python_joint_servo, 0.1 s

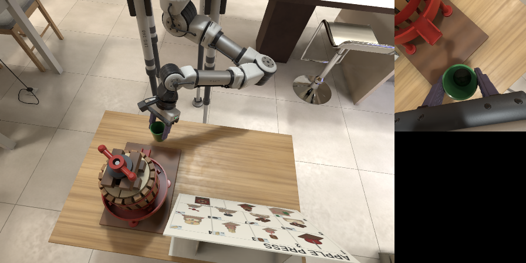R joints -62 74 86 143 110 85 -31, 598 -110 833, 29 -29 -91, -72 -69 -1, 57. Torso joints 564. Base. Camera 995 -36 1504, -49 9 -86, 11 99 4
arm.servo_j([-1.091, 1.290, 1.502, 2.491, 1.918, 1.476, -0.544])
arm.gripper.move(0.057)
torso.move(0.564)
base.move(0.000, 0.000, 0.000)

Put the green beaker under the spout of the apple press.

arm.servo_j([-1.012, 1.276, 1.507, 2.477, 2.006, 1.529, -0.739])
arm.gripper.move(0.051)
